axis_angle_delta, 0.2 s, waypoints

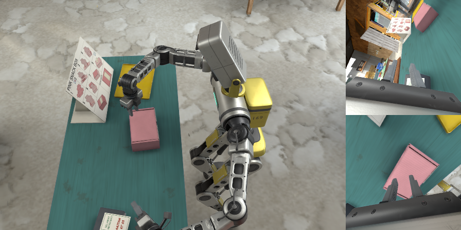R 492 -99 172, 0 0 -100, -67 -74 0, 31. L 492 407 182, 44 -87 -22, -32 8 -94, 34. Base. Camera 386 942 1422, -5 -62 -78, -100 10 -1

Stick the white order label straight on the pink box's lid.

right position: 0.0 0.0 0.1
left position: 1.4 5.7 -0.5; rotation: 0.40 0.03 0.92 4.6
